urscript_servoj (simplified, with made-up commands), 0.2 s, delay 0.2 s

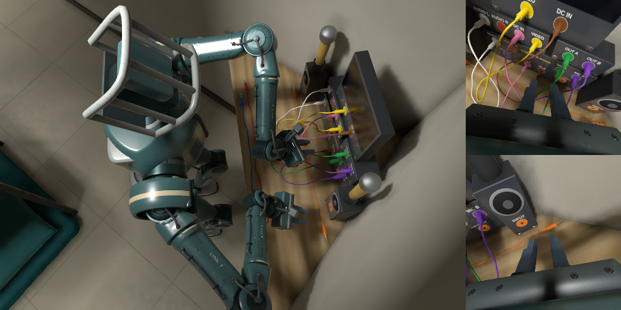R joints 92 57 -125 135 15 -80 -67, 440 -254 913, 75 -19 -64, -24 -97 0, 24. L joints 107 -5 -115 100 59 -88 -54, 482 -41 991, 74 20 -64, 26 -97 0, 24. Torso joints 406. Base. Camera 247 -410 1981, -1 35 -94, 99 -10 -5
right: servoj([1.6018, 0.9976, -2.1861, 2.3526, 0.2546, -1.3948, -1.1763])
right: rq_move(199)
left: servoj([1.8669, -0.0884, -2.0084, 1.7488, 1.0327, -1.5335, -0.9489])
left: rq_move(200)
set_torso([0.406])
set_base([0.000, 0.000, 0.0000])

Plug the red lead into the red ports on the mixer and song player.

right: servoj([1.5724, 0.9417, -2.1565, 2.3641, 0.2915, -1.5088, -1.1044])
left: servoj([1.8255, -0.0234, -2.0253, 1.9034, 1.1432, -1.7682, -0.6418])
set_base([0.000, 0.000, -0.0001])
